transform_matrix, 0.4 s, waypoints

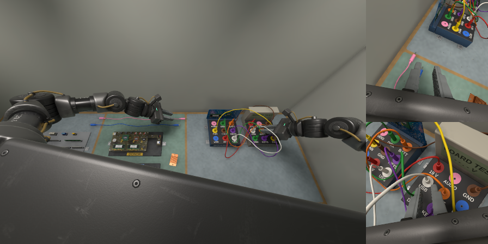R 523 -352 111, 30 49 -82, 86 -51 0, 18. L 489 159 131, 32 -68 -66, -90 -43 1, 24. Base. Head 12 60. Camera 115 15 759, 49 10 -87, 20 -98 0
right matrix: 0.413 0.861 0.295 0.523 0.706 -0.508 0.493 -0.352 0.575 0.005 -0.818 0.111; gripper: 0.018
left matrix: 0.288 -0.904 0.317 0.489 -0.596 -0.428 -0.680 0.159 0.750 0.007 -0.662 0.131; gripper: 0.024
base: 0.000 0.000 0.000
head: 0.202 1.050

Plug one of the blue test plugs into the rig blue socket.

right matrix: 0.106 0.975 0.196 0.509 0.839 -0.194 0.509 -0.359 0.534 0.110 -0.838 0.208
left matrix: 0.268 -0.911 0.313 0.486 -0.589 -0.412 -0.695 0.168 0.762 0.002 -0.647 0.049
